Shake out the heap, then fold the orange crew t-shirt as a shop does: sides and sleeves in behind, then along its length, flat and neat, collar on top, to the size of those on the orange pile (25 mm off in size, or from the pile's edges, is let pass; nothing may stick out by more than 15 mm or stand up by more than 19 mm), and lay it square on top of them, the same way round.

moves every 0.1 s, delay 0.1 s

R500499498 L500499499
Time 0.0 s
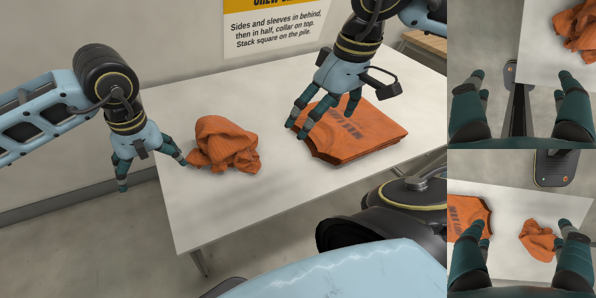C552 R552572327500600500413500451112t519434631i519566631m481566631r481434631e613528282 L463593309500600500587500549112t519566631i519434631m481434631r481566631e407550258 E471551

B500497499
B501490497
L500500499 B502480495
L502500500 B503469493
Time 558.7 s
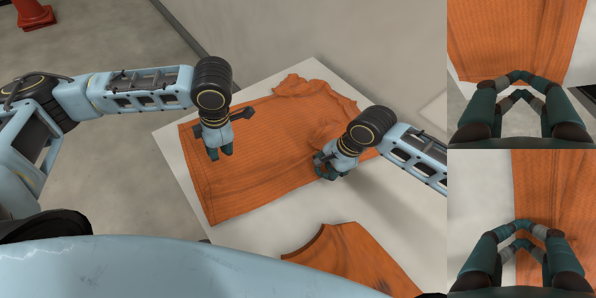C561 R577637310500600500461500592000t519496631i519506631m481506630r481496630e620573247 L497614313500600500539500408000t518503630i519493631m481495631r481505631e421567308 E512560

R456491480e492506512 L499500500
R457498481
R464503484
R476513489
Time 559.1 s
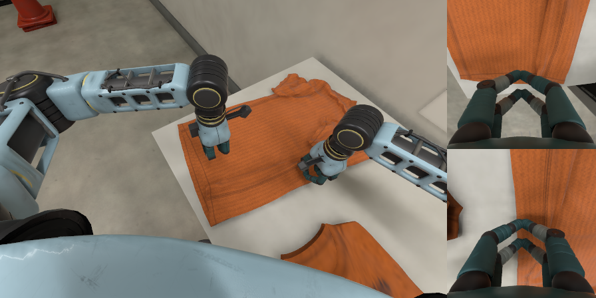C561 R564633304500600500461500592000t519496631i519506631m481506630r481496630e618574250 L496614313500600500539500408000t518503630i519493631m481495631r481505631e420567307 E512560

R488523494
R496528497
R499526498
R499517499
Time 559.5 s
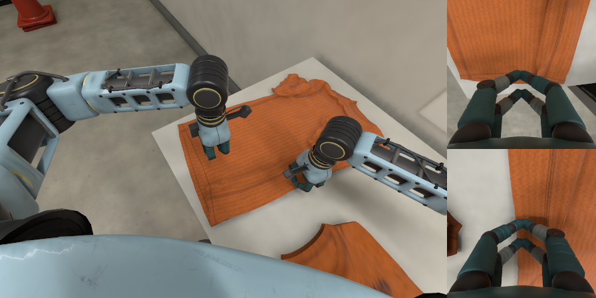C561 R559639302500600500461501592000t519496631i519506631m481506630r481496630e616578252 L496614313500600500539500408000t518503630i519493631m481495631r481505631e420567307 E512560

R500509499
R500504499
R500500499
R500488499
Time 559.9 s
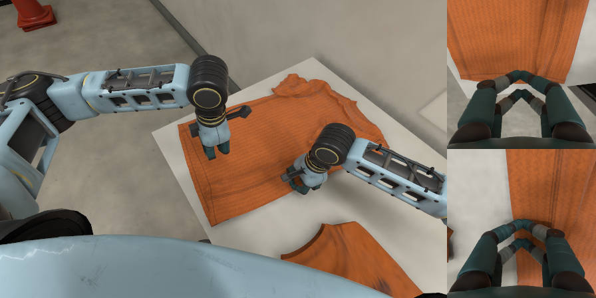C561 R558643302500600500461500592000t519496631i519506631m481506630r481496630e615579251 L496614313500600500539500408000t518503630i519493631m481495631r481505631e420567308 E512560

R500473500
R502458503
R505450509
R511449520
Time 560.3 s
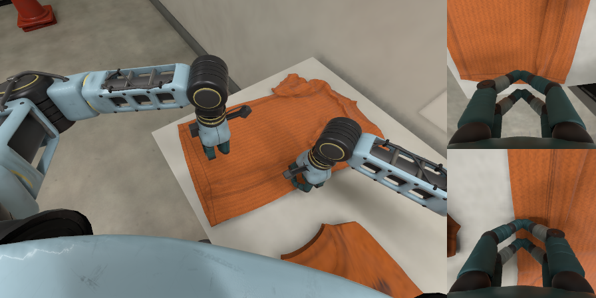C561 R559637302500600500461500592000t519496631i519506631m481506630r481496630e616577252 L496614313500600500539500408000t518503630i519493631m481495631r481505631e420567307 E512560

R517452531
R521459544
R523466551e491484526
R525475554
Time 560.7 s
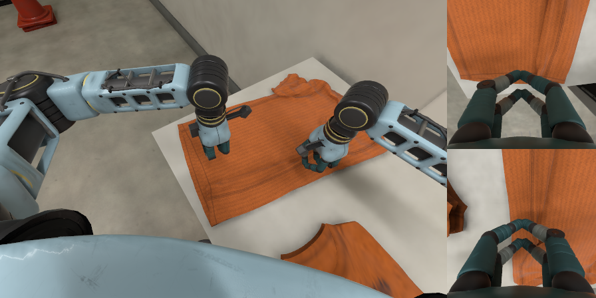C561 R563621311500600500461500592000t519496631i519506631m481506630r481496630e616572256 L496614313500600500539500408000t518503630i519493631m481495631r481505631e420567308 E512560

R525482552
R524489545
R521495537
R514498523
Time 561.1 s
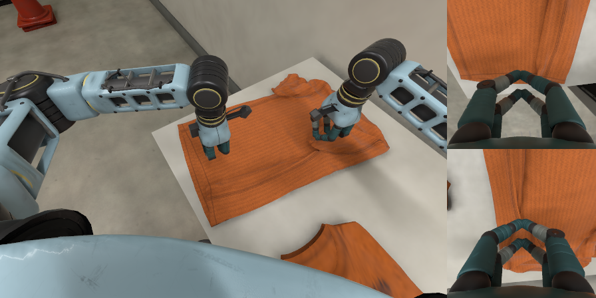C561 R571614328500600499461501592000t519496631i519506631m481506630r481496630e612568264 L496614313500600500539500408000t518503630i519493631m481495631r481505631e420567307 E512560

hold
R502500503
hold
hold
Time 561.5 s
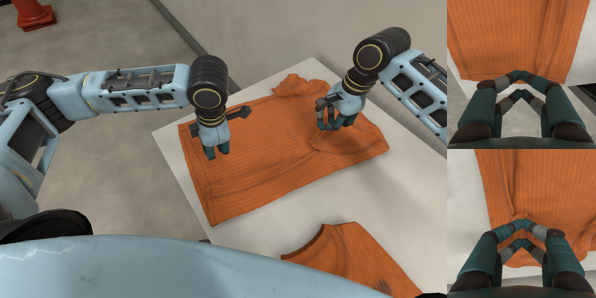C561 R575614334500600499461501592000t519496631i519506631m481506630r481496630e610567267 L496614313500600500539500408000t518503630i519493631m481495631r481505631e420567307 E512560

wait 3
R500500499
hold
hold
R498499496500496500500t500517490i500473482m500475484r500525483 L496499499500503500500t501484490i500525483m500526482r500473482
R495499493500491500500t500503496i500489492m500490493r500509493 L491499500500506500500t501498496i500510493m500510492r500490492
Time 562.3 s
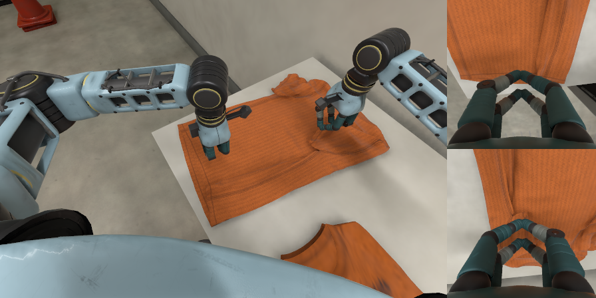C561 R575614335500600500461500592000t519496631i519506631m481506630r481496630e610567267 L496614313500600500539500408000t518503630i519493631m481495631r481505631e420567307 E512560

R491499489500485500500t500488500i500508499m500509500r500490500 L484499501500511500500t500514500i500491499m500490499r500510499
R488499486500481500500t500483501i500515500m500516501r500483501 L479499502500514500500t500519501i500484501m500482500r500518500
R486498484500477500500t500485501 L476499502500517500500i500484502
R486498483500476500500i500511501m500510501 L475499502500518500500
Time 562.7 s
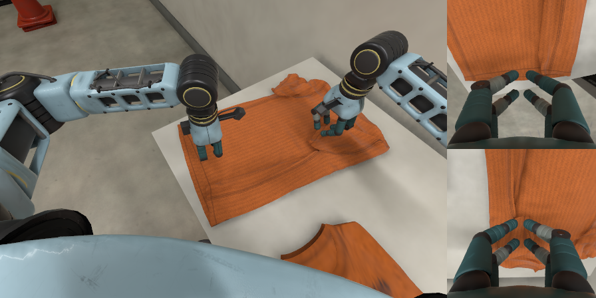C561 R572614331500600500446500584014t519484631i519514630m481515631r481486631e611567266 L491614314500600500527500404017t519518630i519485630m481485630r481515630e416566306 E512560

R486498482500476500500 L474499503500518500500
R486499482500476500500 L474498503500517500500
R486499483500476500500 L475498503500517500500
R486499483500476500500 L475499502500517500500
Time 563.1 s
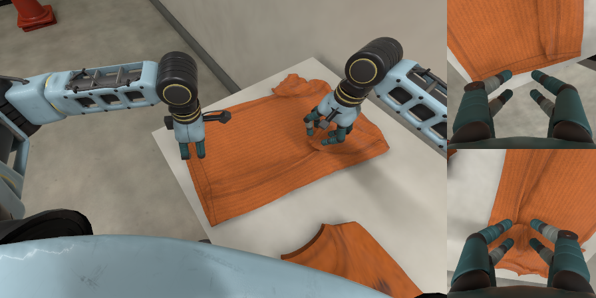C561 R568614326500600501425500566027t519478631i519522631m481521631r481479631e613568264 L482613315501600500507500400029t519523631i519478631m481477631r481523631e408564302 E512560

R487498483499476500500 L475499502500518501500
R487498483499476500500 L474499502500518501500
R486499483499476500500e502497499 L475499502500518501500
R486499483500476501500 L475499502500517500500
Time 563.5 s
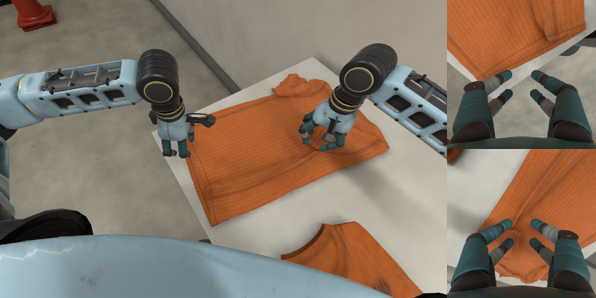C561 R564613321500600500410500543027t519478631i519522631m481521631r481479631e613568263 L474613316500600500487500401029t519523631i519477631m481477631r481523631e401562297 E512560

R486499483500476501500 L475499502500517500500
R486499482500476500500 L474498502500517500500
R486499482500476500500 L475498503500518501500
R487498483499476500500 L475499503500518501500
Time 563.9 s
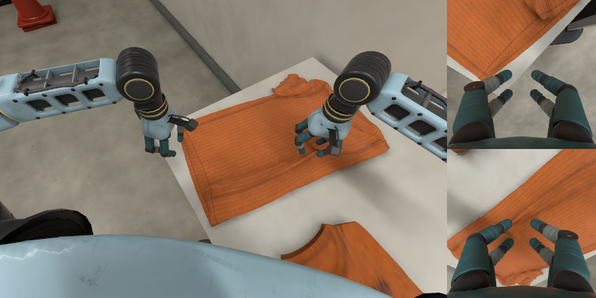C561 R559613315500600501401500516027t519478631i519522631m481521631r481479631e614567263 L466613317501600500467500406029t519523631i519477631m481477631r481523631e394559291 E512560

R487498483499476500500 L475499503500518501500
R487498483499476500500 L475499502500517500500
R486499483500476500500 L475498502500517500500
R486499483500476500500 L475498502500517500500
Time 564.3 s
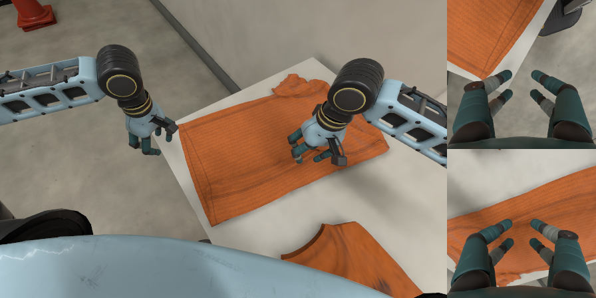C561 R555613310500600500401500488027t519478631i519522631m481521631r481479631e614567263 L458613318501600500449500414029t519523631i519477631m481477631r481523631e389556285 E512560

R486499483500476500500 L475498502500518501500
R487499483500476500500 L475499502500518501500
R487499483500476501500 L475499503500518501500
R487499482500475501500 L475499503500517500500
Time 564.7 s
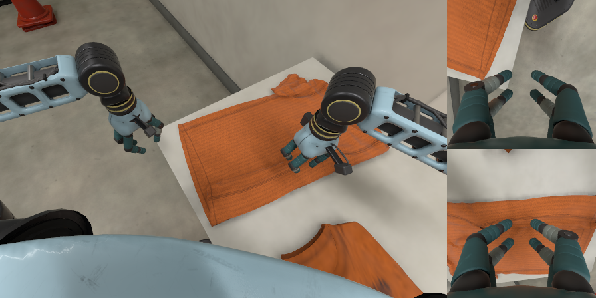C561 R550612304500600500408500462027t519478631i519522631m481521631r481479631e614567263 L449612319500600500432500427029t519523631i519477631m481477631r481523631e385553279 E512560

R487499482499476500500 L475498502500517500500
R486499482499476500500 L475499502500517500500
R486498483500476500500 L475499502500518501500
R487498483500476500500 L475499502500518501500
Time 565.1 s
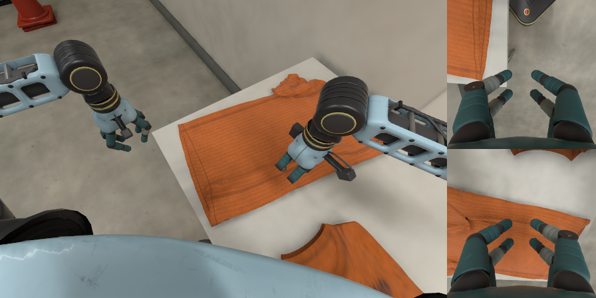C561 R546612299500600500422500437027t519478631i519522631m481521631r481479631e613568264 L441612321501600500419500442029t519523631i519477631m481477631r481523631e382550273 E512560

R487499483500476500500 L476498502500518501500
R487499483500476500500 L476498502500517500500
R487499483500476500500 L476498502500517500500
R487498483500476500500 L476498502500517500500
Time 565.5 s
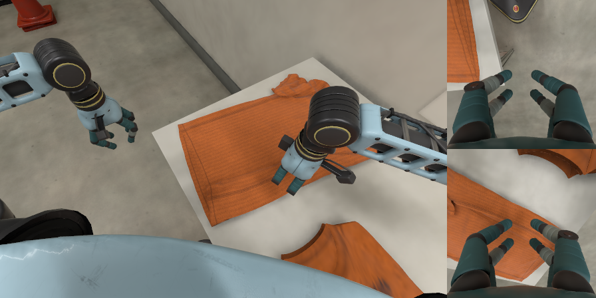C561 R541612294500600500442500418027t519478631i519522631m481521631r481479631e612568266 L433612322500600499409500459029t519523631i519477631m481477631r481523631e380548267 E512560

R489499485499480500500 L479499502500515501500
R492499488499484500500 L484499501500512501500
L490499501
R498499496500495501500 L496499500
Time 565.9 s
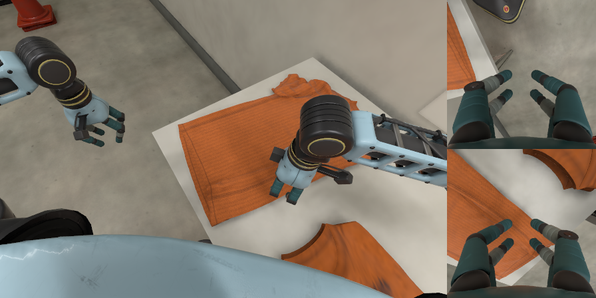C561 R538612289500600500462500408027t519478631i519522631m481521631r481479631e610568268 L426612322500600499403500475029t519523631i519477631m481477631r481523631e379546263 E512560

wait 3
R501500499
hold
R502500499 L502499498
hold
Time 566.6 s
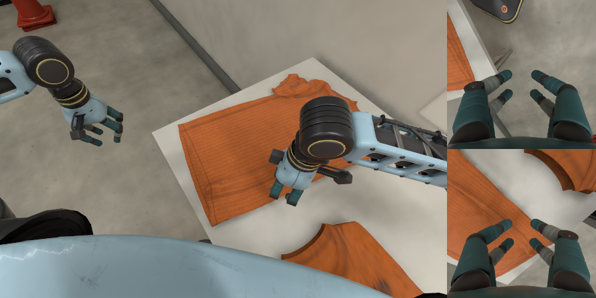C561 R537612289500600500465499406027t519478631i519522631m481521631r481479631e610568268 L425612323500600499403500477029t519523631i519477631m481477631r481523631e379546263 E512560

hold
hold
hold
R501500499 B498502498
B494508492
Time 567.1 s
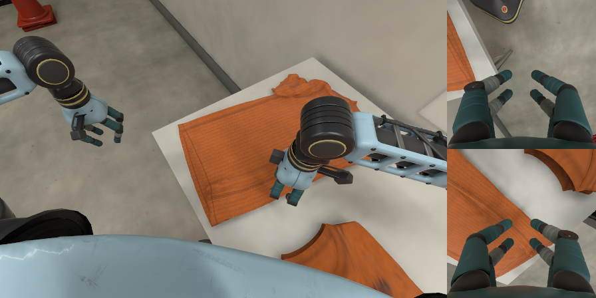C561 R537612289500600500464499407027t519478631i519522631m481521631r481479631e610568268 L425612322500600499403500476029t519523631i519477631m481477631r481523631e379546263 E512560

B487516484
B480525475
R497499497 B473534467
B468541460
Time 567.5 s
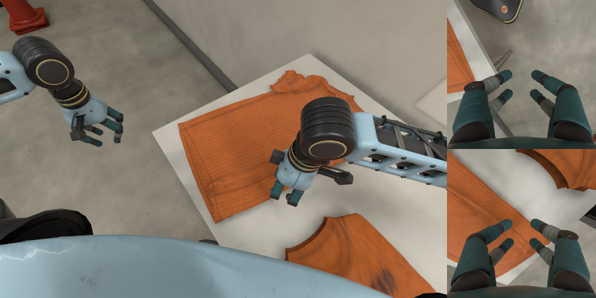C561 R537612288499600499464499407027t519478631i519522631m481521631r481479631e609568267 L425611322499600499403499476029t519523631i519477631m481477631r481523631e378545262 E512560

L498500499 B464547454
B461551450
B459554447
B459555446
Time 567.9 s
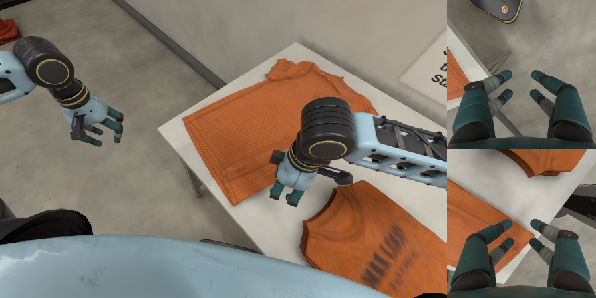C561 R537612289499600500464499407027t519478631i519522631m481521631r481479631e610568267 L425611322500600499403499476029t519523631i519477631m481477631r481523631e379546263 E512560

B459555446
B460553448
B463549452
B467544457
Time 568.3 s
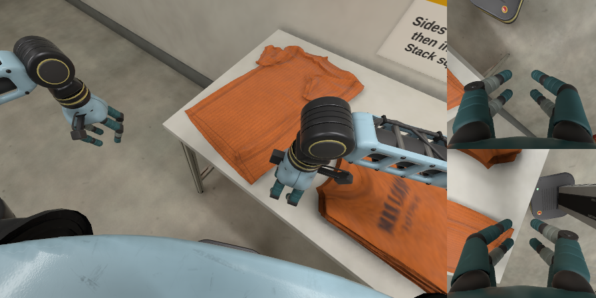C561 R538612289500600500464499407027t519478631i519522631m481521631r481479631e610568268 L426612323500600499403500476029t519523631i519477631m481477631r481523631e379546264 E512560

B471537463
B476530470
B483521479
B490512488
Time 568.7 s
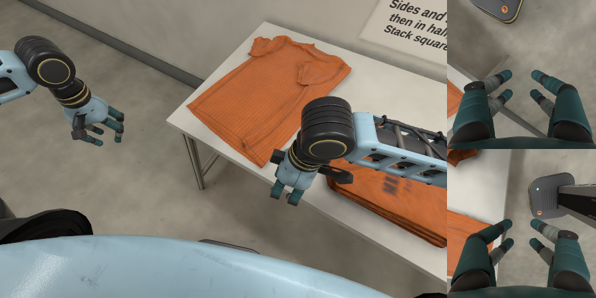C561 R538612289500600500464500407027t519478631i519522631m481521631r481479631e611568268 L426612323500600499403500476029t519523631i519477631m481477631r481523631e380546264 E512560

R502500500500500500500 B496505495
B499504496
B499509492
B497515486
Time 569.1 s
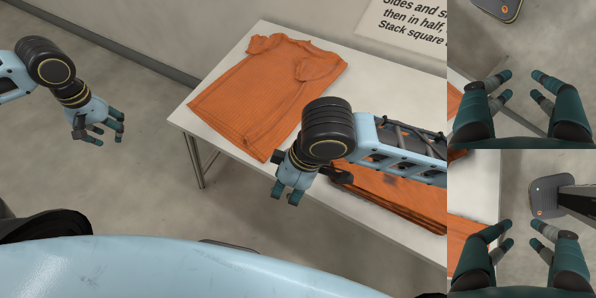C561 R538612289500600500464500407027t519478631i519522631m481521631r481479631e610568267 L426611323500600499403499477029t519523631i519477631m481477631r481523631e379546264 E512560

B495521481
B494526477
B493531472
B492536468
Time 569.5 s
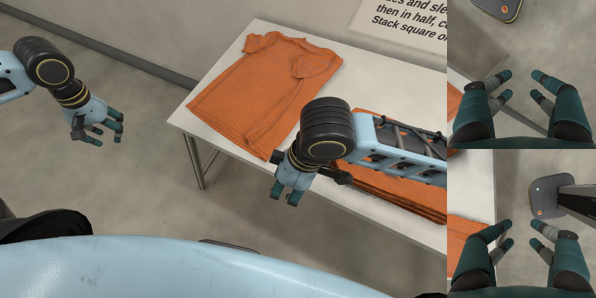C561 R537612289500600500464500407027t519478631i519522631m481521631r481479631e610568268 L425611322500600499403499476029t519523631i519477631m481477631r481523631e379546263 E512560

B491541463
B490545459
B490549455
B489554452
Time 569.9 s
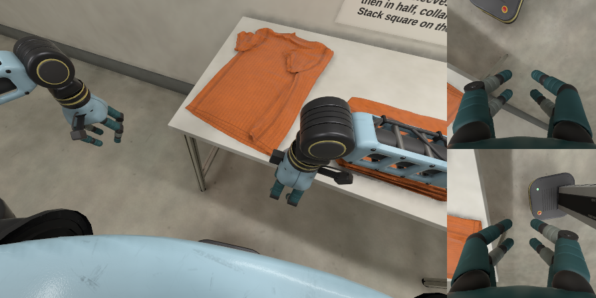C561 R537612289500600500464500407027t519478631i519522631m481521631r481479631e610568267 L425611322500600499403499476029t519523631i519477631m481477631r481523631e378546263 E512560

B488557449
B488560446
B488563443
B487566441
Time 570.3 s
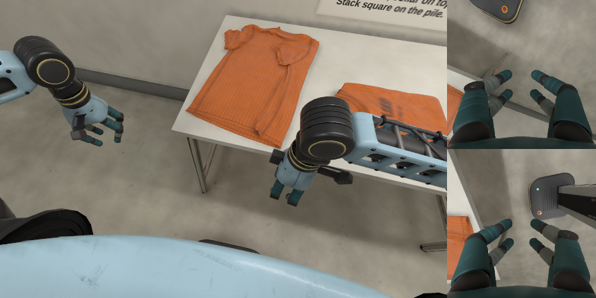C561 R537612289500600500464500407027t519478631i519522631m481521631r481479631e610568268 L425611323500600499403499476029t519523631i519477631m481477631r481523631e379546263 E512560

B487567439
B487568438
B487570438
B487570437
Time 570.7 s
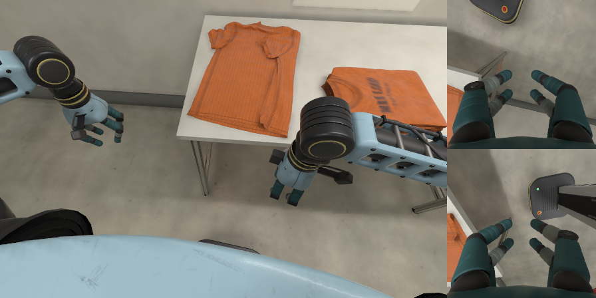C561 R537612289500600500464500407027t519478631i519522631m481521631r481479631e610568268 L426611323500600499403500476029t519523631i519477631m481477631r481523631e379546264 E512560

B487570437
B487570437
B486569438
B487567439
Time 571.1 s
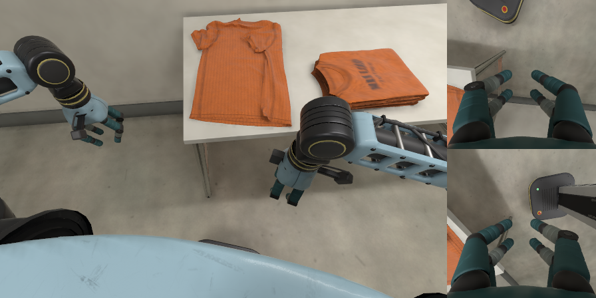C561 R537612289500600500464500407027t519478631i519522631m481521631r481479631e610568268 L426612323500600499403499476029t519523631i519477631m481477631r481523631e379546264 E512560

B487565441
B488563443
B488561446
B489558449
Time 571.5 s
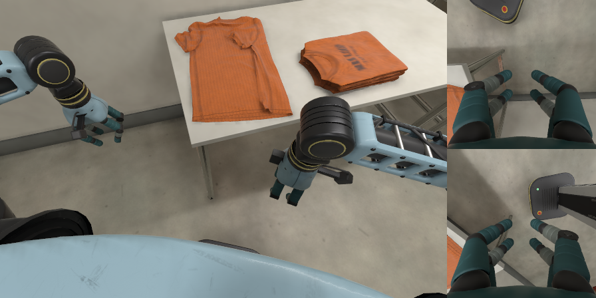C561 R538612289500600500464500407027t519478631i519522631m481521631r481479631e610568268 L426612323500600499403500476029t519523631i519477631m481477631r481523631e379546264 E512560

B489554452
B489550455
B490546458
B491541462
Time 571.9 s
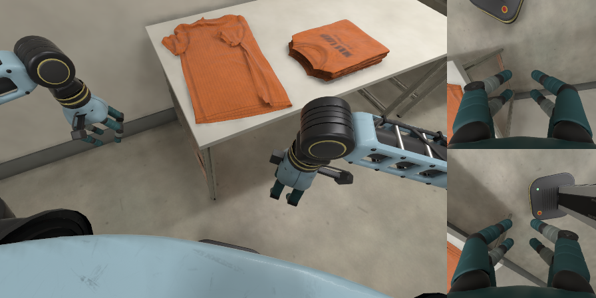C561 R538612289500600500464500407027t519478631i519522631m481521631r481479631e611568267 L426612323500600499403500476029t519523631i519477631m481477631r481523631e380546263 E512560

B492536467
B493531472
B494527476
B495521481
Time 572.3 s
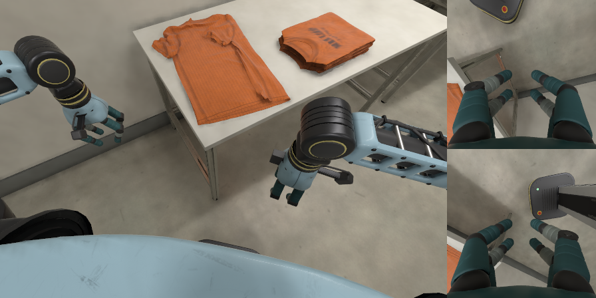C561 R538612289500600500464500407027t519478631i519522631m481521631r481479631e611568267 L426612323500600499403500476029t519523631i519477631m481477631r481523631e380546263 E512560

B497515486
B498510491
hold
B500504496
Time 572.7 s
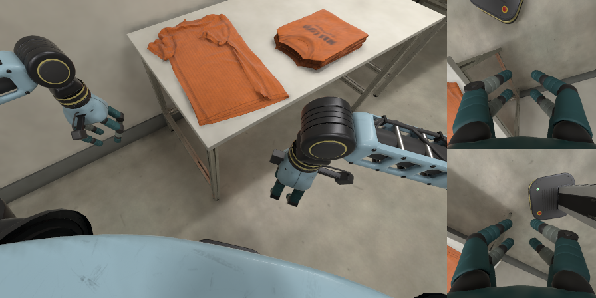C561 R538612289500600500464500407027t519478631i519522631m481521631r481479631e611568267 L426612323500600499403500476029t519523631i519477631m481477631r481523631e380546263 E512560

B501509491
B501518483
B501526476
B502533469
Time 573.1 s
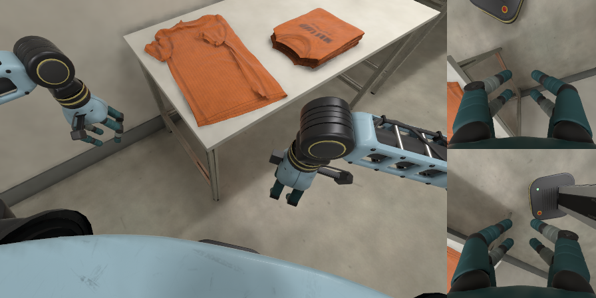C561 R537612289499600500464500407027t519478631i519522631m481521631r481479631e609568268 L425611323499600499403499476029t519523631i519477631m481477631r481523631e377546263 E512560

B503539462
B504545456
B505551451
B506556447
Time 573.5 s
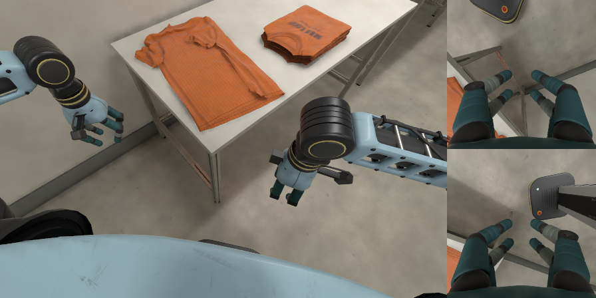C561 R537612289500600500464500407027t519478631i519522631m481521631r481479631e610568268 L425611323500600499403499476029t519523631i519477631m481477631r481523631e379546264 E512560

B506560443
B507563440
B507565438
B507566437
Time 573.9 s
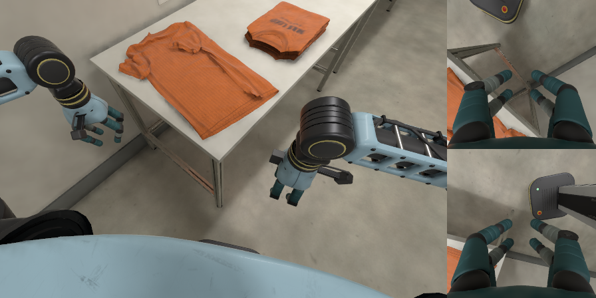C561 R537612289500600500464500407027t519478631i519522631m481521631r481479631e610568268 L426611323500600499403499476029t519523631i519477631m481477631r481523631e379546264 E512560

B507566437
B507565437
B507563439
B506561441
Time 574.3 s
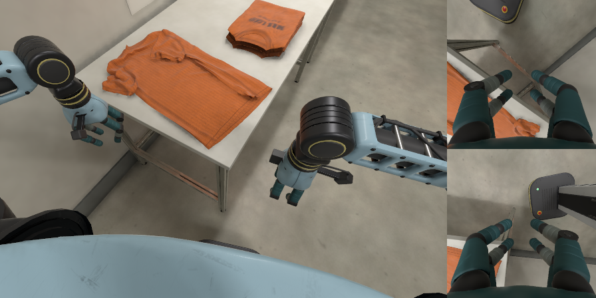C561 R538612289500600500464500407027t519478631i519522631m481521631r481479631e610568268 L426612323500600499403500476029t519523631i519477631m481477631r481523631e379546264 E512560

B506558445
B505554449
B505548454
B504542459
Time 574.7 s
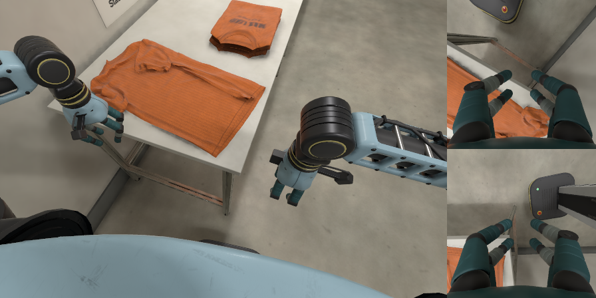C561 R538612289500600500464500407027t519478631i519522631m481521631r481479631e611568267 L426612323500600499403500476029t519523631i519477631m481477631r481523631e380546263 E512560

B503536466
B502529472
B501522479
B501514487
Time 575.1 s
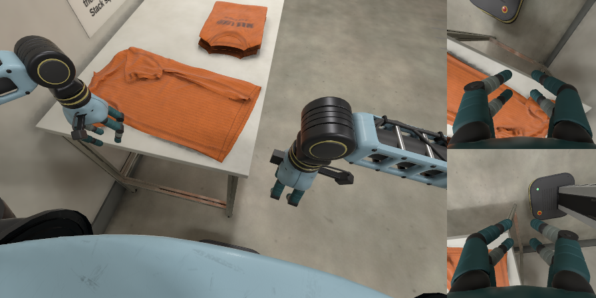C561 R538612289500600500464500407027t519478631i519522631m481521631r481479631e611568267 L426612322500600499403500476029t519523631i519477631m481477631r481523631e380546263 E512560

B500507494
B502506499
B507515500
B512528500
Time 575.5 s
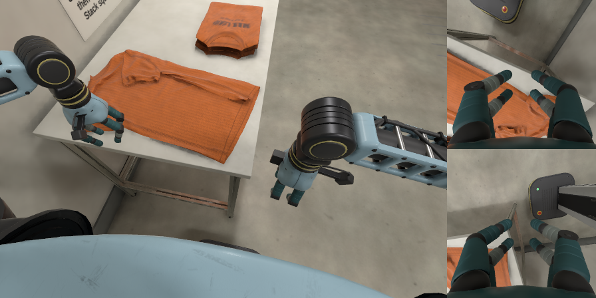C561 R538612289500600500464500407027t519478631i519522631m481521631r481479631e610568267 L426611322500600499403499477029t519523631i519477631m481477631r481523631e379546263 E512560

L496503502500500499500 B517540500
L494503502 B521549501
B524555501
B525558500
